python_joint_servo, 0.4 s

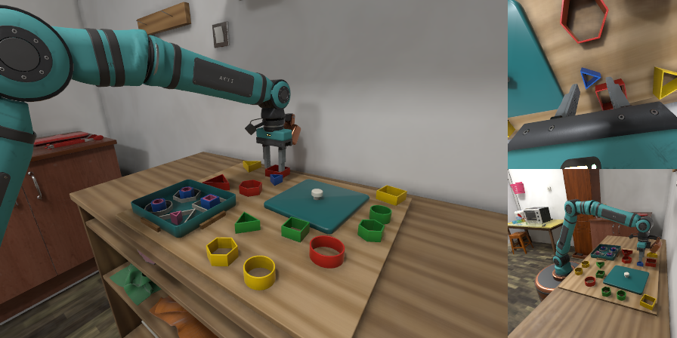R joints 3 23 81 0 76 -3, 881 -38 71, 0 0 -100, -1 100 0, 49. Base. Camera 304 -543 340, 65 68 -34, 71 -70 -5
arm.servo_j([0.046, 0.404, 1.413, -0.003, 1.323, -0.058])
arm.gripper.move(0.049)
base.move(0.000, 0.000, 0.000)

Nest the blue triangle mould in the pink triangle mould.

arm.servo_j([0.046, 0.404, 1.453, -0.003, 1.275, -0.050])
